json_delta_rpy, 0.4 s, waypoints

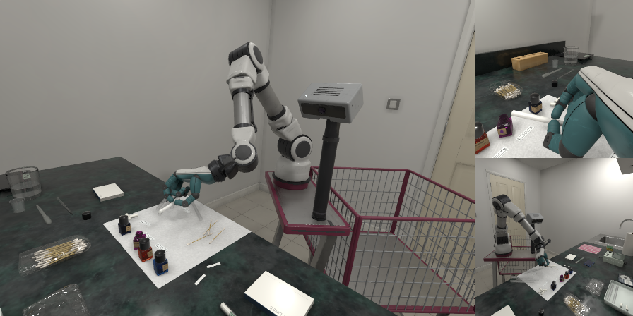R 703 351 67, 43 48 -76, 89 -38 27, 0, tips 17 36 106, 19 54 108, 6 43 69, -10 41 61. Camera 547 924 379, -2 -96 -29, -100 1 4

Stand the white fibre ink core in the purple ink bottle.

{"arm": {"position": {"x": 20.9, "y": 6.6, "z": 14.3}, "rotation": {"roll": -14.8, "pitch": -20.2, "yaw": 11.1}, "thumb": {"thumb_x": 0.1, "thumb_y": 1.9, "thumb_z": -0.4}, "index": {"index_x": -0.1, "index_y": -1.7, "index_z": -1.3}, "middle": {"middle_x": -0.1, "middle_y": 0.0, "middle_z": 0.3}, "ring": {"ring_x": 0.0, "ring_y": 0.0, "ring_z": 0.3}}}
